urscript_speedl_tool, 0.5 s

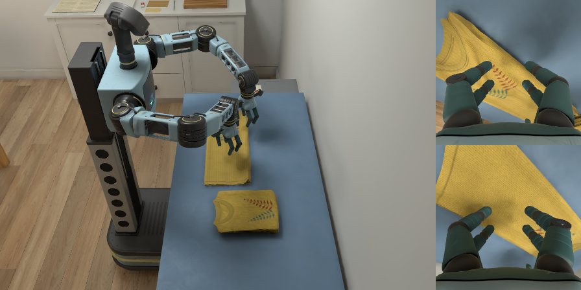R 7 1210 1277, -2 100 0, -61 -2 79, 52, tips 18 -34 131, 19 34 131, -19 33 131, -19 -34 131. L 91 1210 1456, -3 100 2, 61 3 -80, 52, tips 19 34 131, 19 -34 131, -19 -34 131, -19 34 131. Base. Camera 1290, -2 69 73, 100 3 0

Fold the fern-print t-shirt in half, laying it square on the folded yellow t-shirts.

speedl(in_tool([0.003, 0.113, 0.033, 0.01, -0.02, 0.64]), a=5) # right
rq_move(136) # right
set_thumb([0.000, 0.000, 0.000]) # right
set_index([0.000, 0.000, 0.000]) # right
set_middle([0.000, 0.000, 0.000]) # right
set_ring([0.000, 0.000, 0.000]) # right
speedl(in_tool([-0.055, 0.060, 0.033, -0.01, 0.01, 0.63]), a=5) # left
rq_move(136) # left
set_thumb([0.000, 0.000, 0.000]) # left
set_index([0.000, 0.000, 0.000]) # left
set_middle([0.000, 0.000, 0.000]) # left
set_ring([0.000, 0.000, 0.000]) # left
set_base([0.000, 0.000, 0.000])
